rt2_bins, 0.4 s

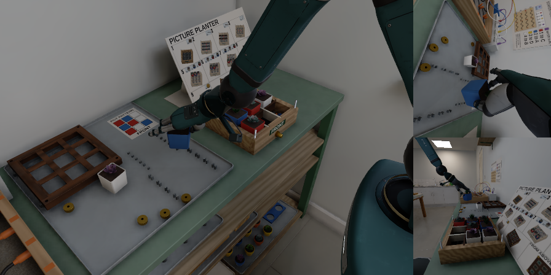R 568 -100 189, 25 -52 -81, 87 50 -5, 70, tips 17 40 122, 26 143 97, 5 107 125. Base. Camera 220 476 730, 35 -68 -65, -89 -45 -1

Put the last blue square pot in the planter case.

0 96 56 128 132 126 86 107 128 128 128 128 128 128 128 128 128 128 128 128
